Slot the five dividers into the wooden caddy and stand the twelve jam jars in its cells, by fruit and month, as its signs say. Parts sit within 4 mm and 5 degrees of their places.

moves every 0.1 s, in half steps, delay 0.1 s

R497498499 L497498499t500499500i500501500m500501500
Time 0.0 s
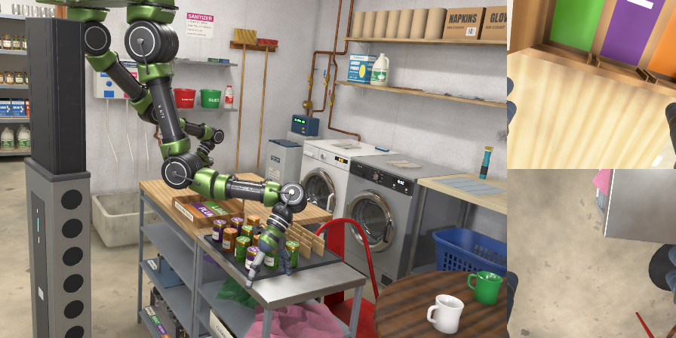C514 R525652539500600500574500567127t500425646i512574647m488574647e456589575 L450653752500600500426500433126t500575645i512426647m488426647e403566709

R500494500499500498500 L499494506501502497500t500491500i500509500m500509500
R505488497499500496500 L500490514502506492500t500488500i500512500m500512500
R512478497497500492500 L504482527503514486500t500489500i500511500m500511500
R517468493498500489500 L505474535504520478500t500489500i500511500m500511500
R524458493495500486500 L511466541505528472500t500489500i500511500m500511500
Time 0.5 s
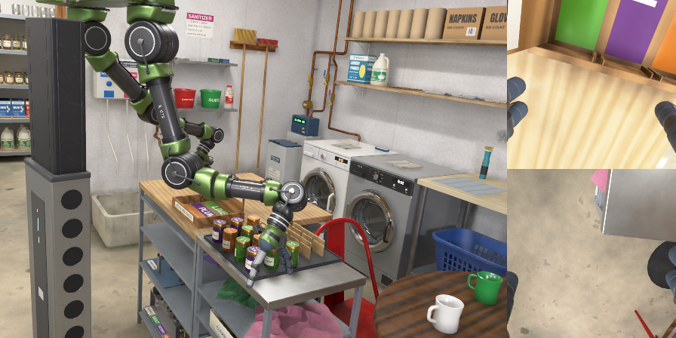C514 R526651539502600499574499567127t500425646i512574647m488574647e456589575 L451652754503600501424503435110t500564646i512437647m488437647e402567710

R528450491496500483500 L514460541507532468500t500489500i500511500m500511500
R529446490495500482500 L520456540509538467500t500489500i500511500m500511500
R529444490495500482500 L521454534512540468500t500489500i500511500m500511500
R529444490495500482500 L522454526512542468500t500489500i500511500m500511500
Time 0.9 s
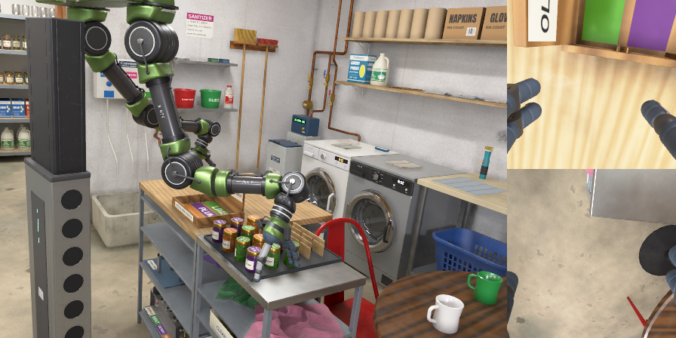C514 R531644538510599497574495568127t500425646i512574647m488574647e455589575 L454646761519598502416518449085t500551646i512450647m488450647e398570708

R528442491495500482500 L521454520511542470500t500489500i500511500m500511500
R526440492495500482500 L519454514512542472500t500489500i500512500m500512500
R524440493495500482500 L516452509514542474500t500499500i500501500m500501500
R523440491495500482500 L511452505515544475500t500492498i500506499m500506499
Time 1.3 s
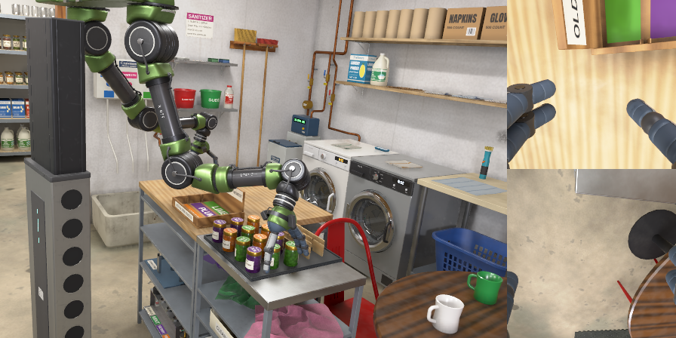C514 R536635536520598494573489568127t500425646i512574647m488574647e456589575 L458638765536593502411535471059t500538646i512463647m488463647e394574706

R522438493494500480500 L506452501517546479500t500495500i500504500m500504500
R520438494494500480500 L501454497518546480500t500492499i500506499m500506499
R518436495494500480500 L498456494518546483500t500485497i500512498m500512498
R515436494495500482500 L493458490519546485500t500496500i500503500m500503500
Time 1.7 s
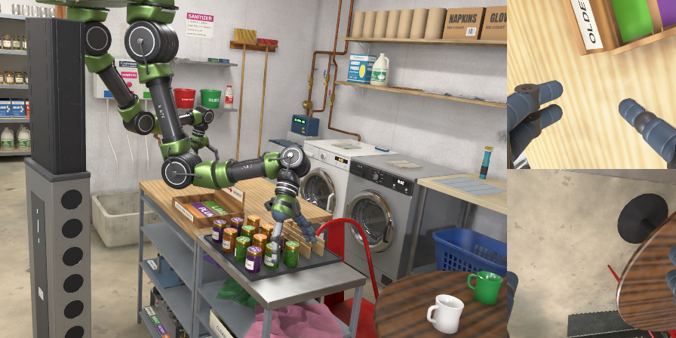C514 R541626535530595491571484568127t500425646i512574647m488574647e456589575 L460631765547588499412547497047t500532645i512468647m488468647e390577703

R515436494495500482500 L488460486518548488500t500503501i500499501m500499501
R514436495495500482500 L486464483519548489500
R511436495495500482500 L481468479519548492500
R509434496495500482500 L477472477520548494500i500499500m500499500
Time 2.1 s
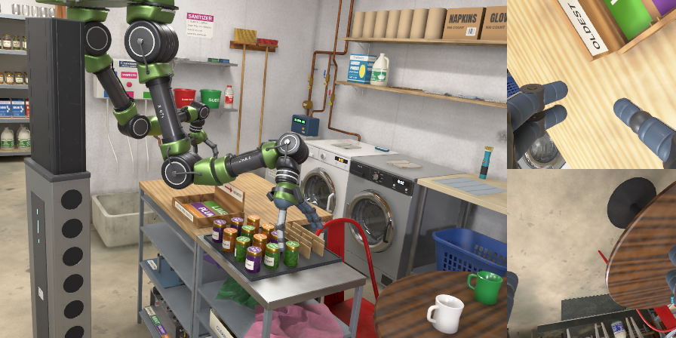C514 R544616534539591489569479569127t500425646i512574647m488574647e456589575 L459624763553585495419553524042t500529645i512471647m488471647e386581699

R509434496495500482500 L470476474521548498500
R508434497495500482500 L468478474520548501500
R506434498494500480500 L464482472521548503500
R503434498494500480500 L461488471521548505500
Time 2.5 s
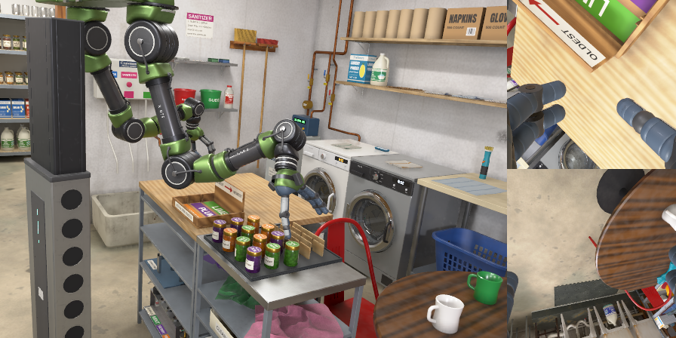C514 R546605533548587486567474569127t500425646i512574647m488574647e456589575 L455620759553584490430550551044t500531646i512470647m488470647e381584694

R502434499494500480500 L456492472519548506500
R499434498495500482500 L452494472520548511500
R499434498495500482500 L448498473519548514500
R497434499495500482500 L446500474519546514500
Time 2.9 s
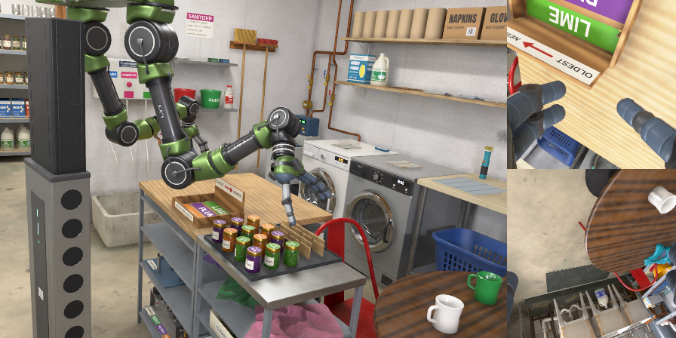C514 R547595533557580483564469570127t500425646i512574647m488574647e456589575 L449619754546588486445541573044t500531646i512470647m488470647e377587689

R496432501495500482500 L443502476518546516500
R494432502495500482500 L438504477518546519500
R491434501495500482500 L435504479519544521500
R489434502495500482500 L434504482517544522500
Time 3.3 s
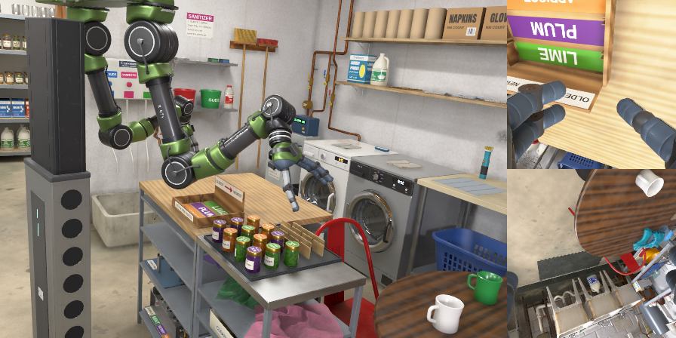C514 R547584533565574481561465571127t500425646i512574647m488574647e456589575 L440619750534593485463528588044t500531646i512470647m488470647e372590684

R489434502494500480500 L433504483516544523500
R488434503494500480500 L431504487517544525500
R486434505494500480500 L427502489516542528500
R485440503495500482500 L431500491515538526500
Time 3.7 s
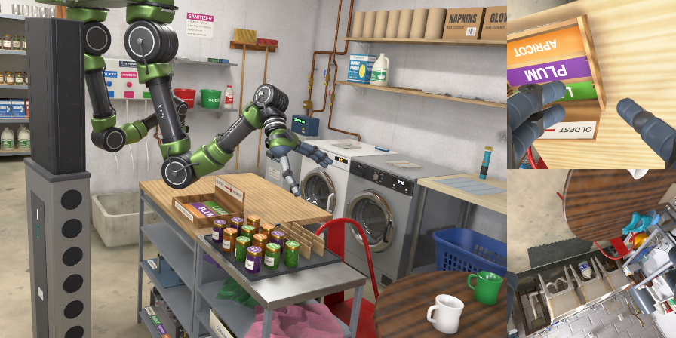C514 R546573533572566479557461572127t500425646i512574647m488574647e456589575 L429620748518597487483516597044t500531646i512470647m488470647e367592678

R485448503497500485500 L438498494513532523500
R487460502497500488500 L452500497510526518500
R489470502 L466498499506518513500
L478500500504510509500
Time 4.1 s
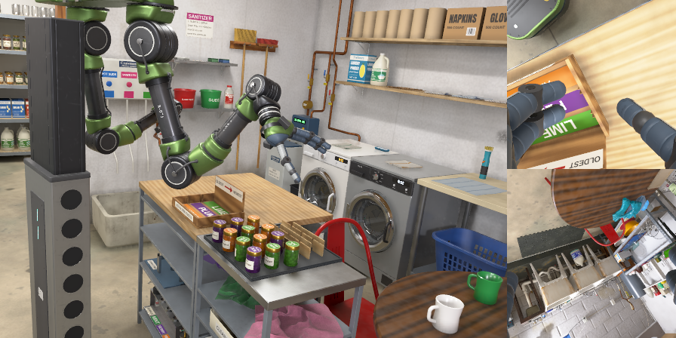C514 R544565534578559478553458573127t500425646i512574647m488574647e456589575 L419620746503600493500507600044t500531646i512470647m488470647e362593673

R496490501
L494500499501502502500
hold
hold
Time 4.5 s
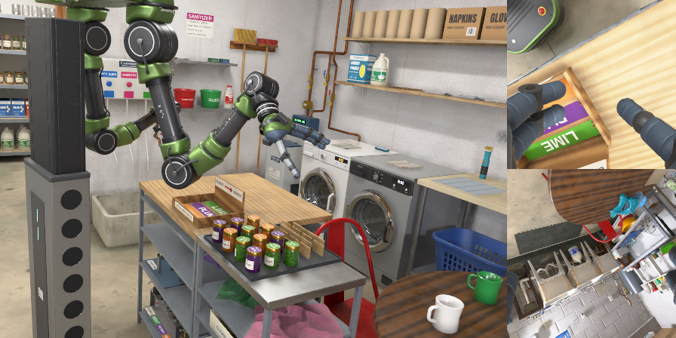C514 R544563534578558477553458574127t500425646i512574647m488574647e456589575 L417620747499600495505505600044t500531646i512470647m488470647e361593673

L497498499
hold
hold
R496498501 L496498501
R494498499
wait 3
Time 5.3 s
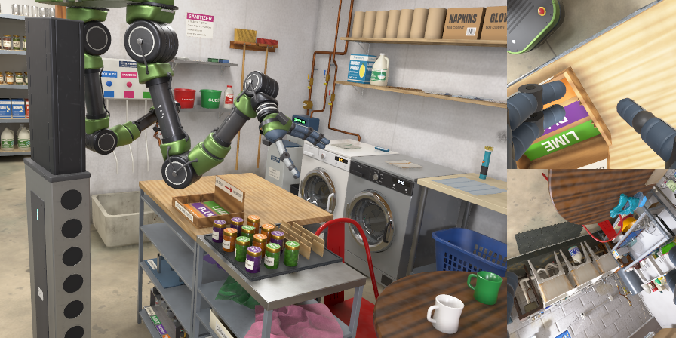C514 R544562534578558477553458574127t500425646i512574647m488574647e456589575 L416620747499600495505505600044t500531646i512470647m488470647e361593672

hold
B500500499
B500499494
B501496485
R497498499 B502493473
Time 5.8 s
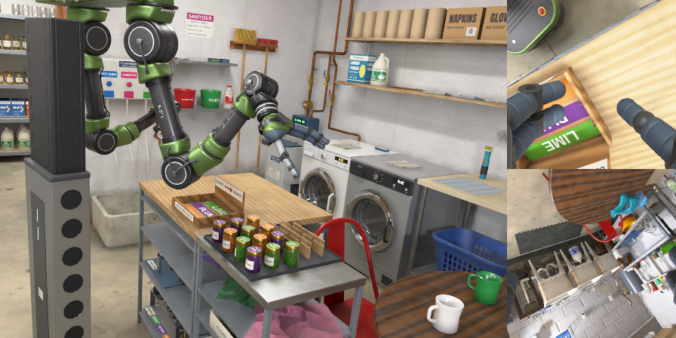C514 R543562533578558477553458573127t500425646i512574647m488574647e456589575 L417620746499600495506506600044t500531646i512470647m488470647e361593672

B503491462
B503489452
B504487444
B504484436
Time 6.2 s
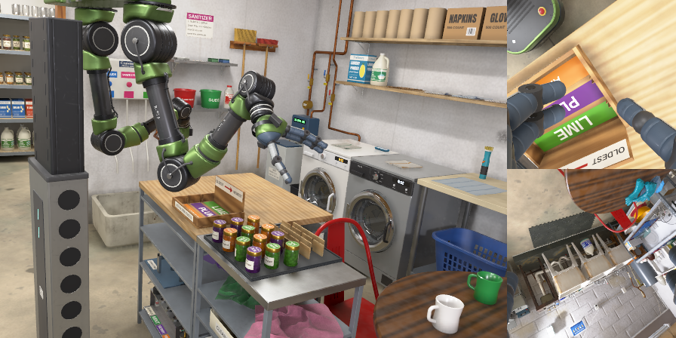C514 R537562515576558469560458568127t500425646i512574647m488574647e455589565 L433620740499600495516506599044t500531646i512470647m488470647e371593672

L496498498 B504483429
B504481424
B504481420
B505480417
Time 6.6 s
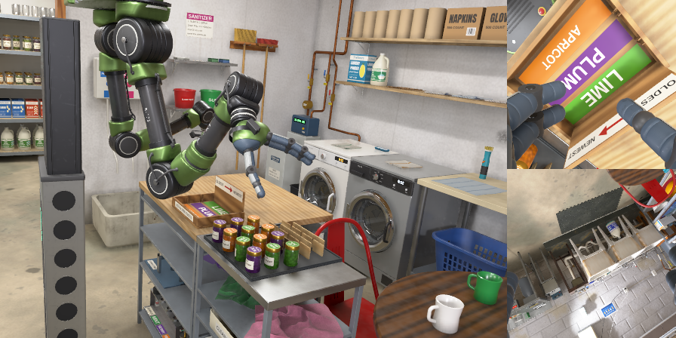C514 R522562481568558455572458555127t500425646i512574647m488574647e450589546 L463620722498600495535506594044t500531646i512470647m488470647e388593668

B505480415
B505480415
B504480418
R496498501499500498500 B504481421
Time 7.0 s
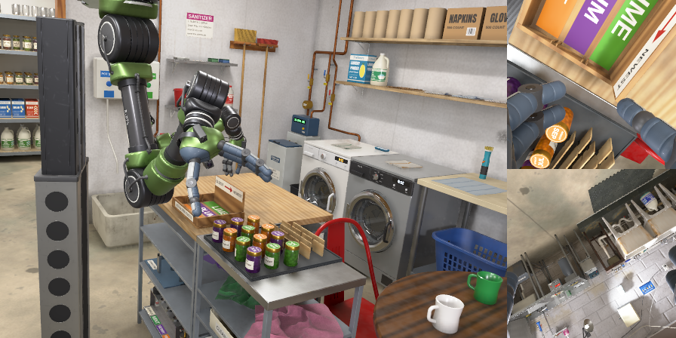C514 R493562445555558440583458536127t500425646i512574647m488574647e439589526 L494620693496600496556506583044t500531646i512470647m488470647e409593658

B504482426
B504484432
B504486439
B503488447
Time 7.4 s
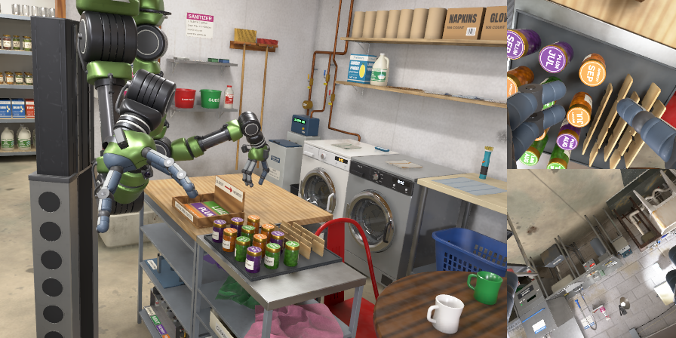C514 R461563419542557429589457517127t500425646i512574647m488574647e426589510 L515620661496600497572505569044t500531646i512470647m488470647e424593645

B503490457
B502492468
B502495478
B501497489
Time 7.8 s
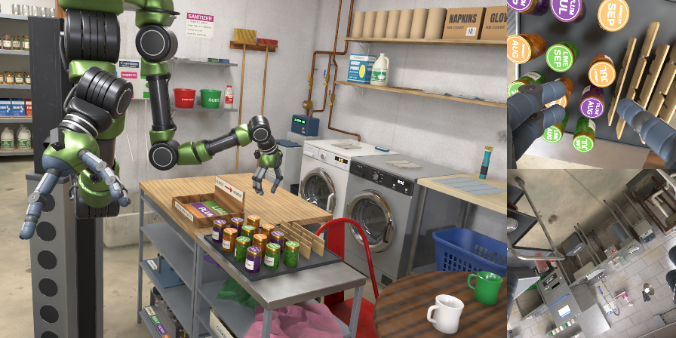C514 R440562407532557424590457506127t500425646i512574647m488574647e416589502 L524620640495600497581505559044t500531646i512470647m488470647e432593636

hold
hold
hold
hold
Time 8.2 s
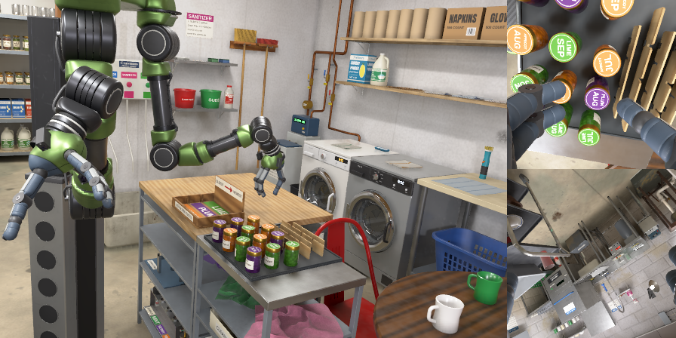C514 R436562406531557424590457504127t500425646i512574647m488574647e415589501 L526620637495600497582505557044t500531646i512470647m488470647e433593635

hold
L507510507t500498500i500502500m500502500
L518522516t500490500i500510500m500510500
L536542531500502500500t500488500i500512500m500512500
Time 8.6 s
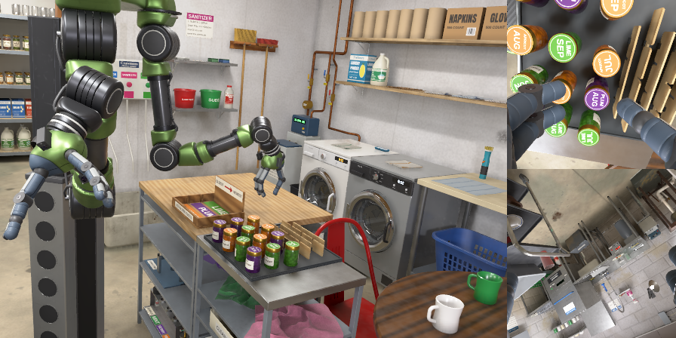C514 R436562406531557424590457504127t500425646i512574647m488574647e415589501 L526620637495600497582505557044t500531646i512470647m488470647e433593635

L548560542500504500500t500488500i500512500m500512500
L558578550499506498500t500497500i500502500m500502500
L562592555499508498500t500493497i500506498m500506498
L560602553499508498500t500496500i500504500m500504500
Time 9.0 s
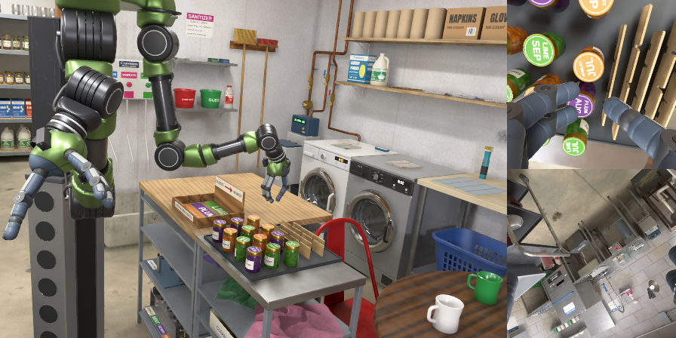C514 R436562406531557424590457504127t500425646i512574647m488574647e415589501 L533629642495600497583506556020t500519646i512482647m488482647e437592636

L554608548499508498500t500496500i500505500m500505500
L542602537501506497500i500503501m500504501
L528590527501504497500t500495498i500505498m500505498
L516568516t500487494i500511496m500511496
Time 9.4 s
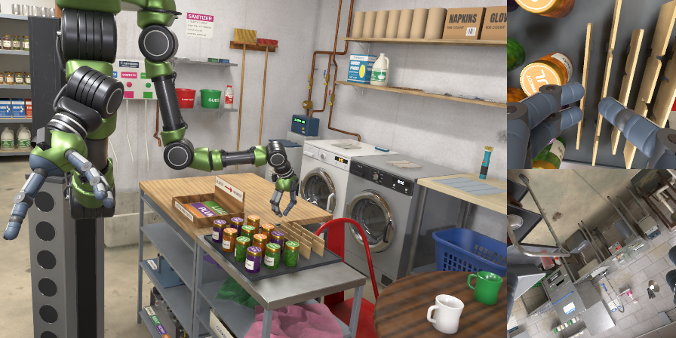C514 R436562406531557424590457504127t500425646i512574647m488574647e415589501 L542645650494600497585506552012t500515645i512486647m488486647e444591637

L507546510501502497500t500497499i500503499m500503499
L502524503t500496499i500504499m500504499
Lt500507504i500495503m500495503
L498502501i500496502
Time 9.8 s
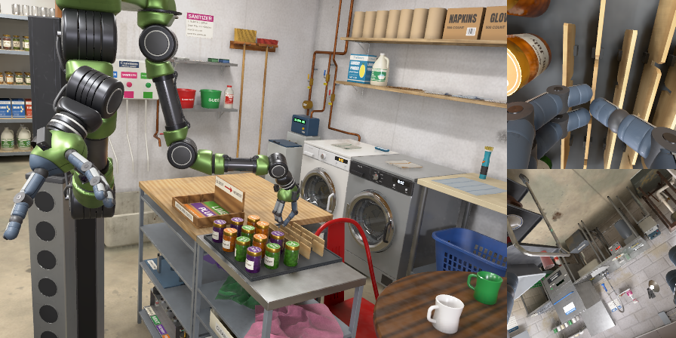C514 R436562406531557424590457504127t500425646i512574647m488574647e415589501 L544655652495600497586505551000t500508643i512492645m488492645e446590638

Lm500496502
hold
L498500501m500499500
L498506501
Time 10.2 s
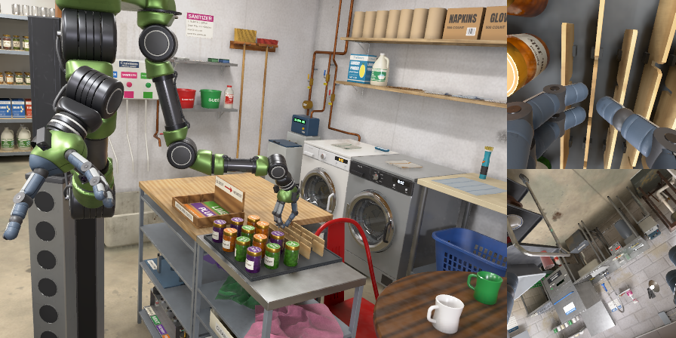C514 R436562406531557424590457504127t500425646i512574647m488574647e415589501 L544655652496600497586505551008t500513645i512488646m488488647e446591638

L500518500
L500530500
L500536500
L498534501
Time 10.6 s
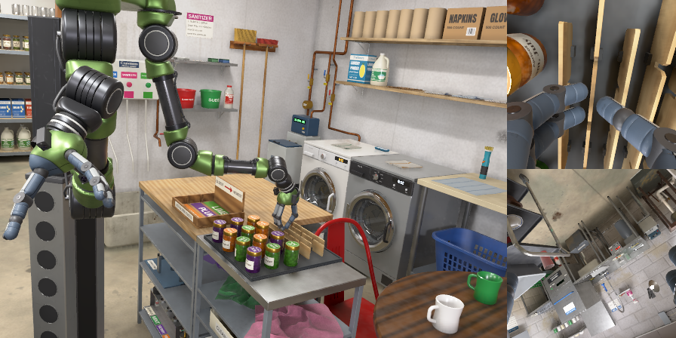C514 R436562406531557424590457504127t500425646i512574647m488574647e415589501 L544658652496600497586505551008t500513646i512488647m488488647e446590638

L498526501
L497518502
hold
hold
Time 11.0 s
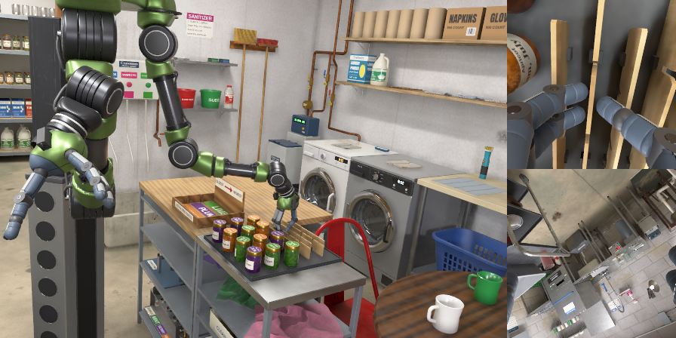C514 R436562406531557424590457504127t500425646i512574647m488574647e415589501 L544662652496600497586505551008t500513646i512488647m488488647e447590638

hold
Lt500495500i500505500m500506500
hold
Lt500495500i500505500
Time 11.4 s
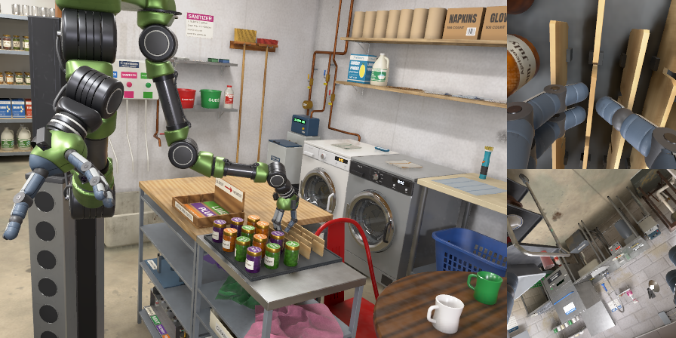C514 R436562406531557424590457504127t500425646i512574647m488574647e415589501 L544663652496600497586505551005t500511646i512490647m488490647e447590638

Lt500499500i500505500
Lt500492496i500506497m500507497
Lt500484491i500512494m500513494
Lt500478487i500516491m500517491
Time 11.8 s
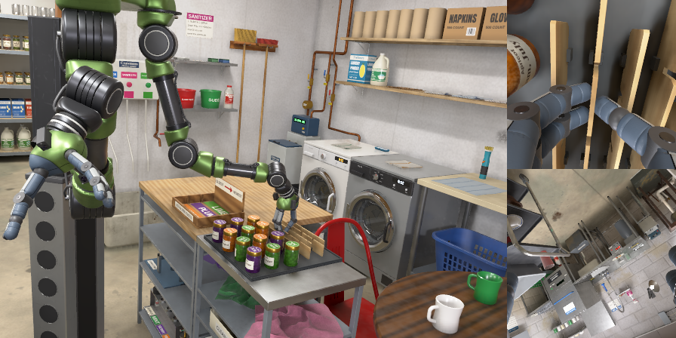C514 R436562406531557424590457504127t500425646i512574647m488574647e415589501 L544663652496600497586505551000t500509646i512493647m488492647e447590638

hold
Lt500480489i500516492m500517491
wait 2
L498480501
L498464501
